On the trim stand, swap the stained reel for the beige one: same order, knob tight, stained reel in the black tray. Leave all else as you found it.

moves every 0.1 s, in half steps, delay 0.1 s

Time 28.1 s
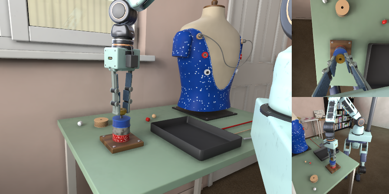C513 R485543401500600500566500576029e551421375

R509466551500520498500
R514480577498530500500
R515498595500534500500
R516516599500536500500
R514528593502534500500
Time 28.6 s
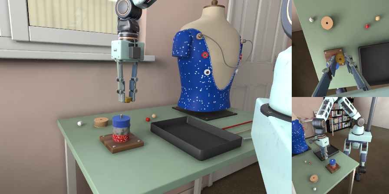C513 R489540422500600499584501555029e551427380

R510554569502524500500
R505582542502514502500
R503596518
R501592504502502500500
R500576498
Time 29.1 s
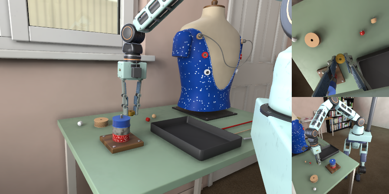C513 R490561433500600499590500544029e547441389

R500556498
R502536498
R500522498
hold
R500502500
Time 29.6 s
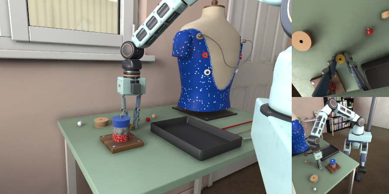C513 R490570432500600500590500544029e545445392

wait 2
R500502500500500500540
R500502500500500500540
R500502500500500500540
R500500500500500500537
hold
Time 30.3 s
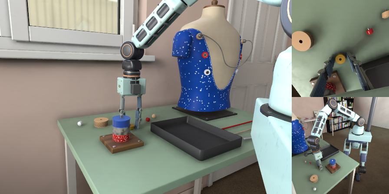C513 R490570432500600500590500544061e545446392

hold
hold
hold
R500486500
R500464500
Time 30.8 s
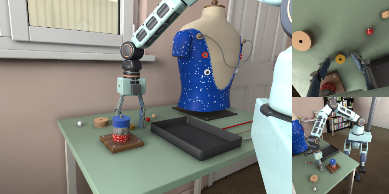C513 R490569432500600500590500544078e545445391

R500436500
R500410500
R498402486500496500500
R493406461500490500500
R488434433500484500500
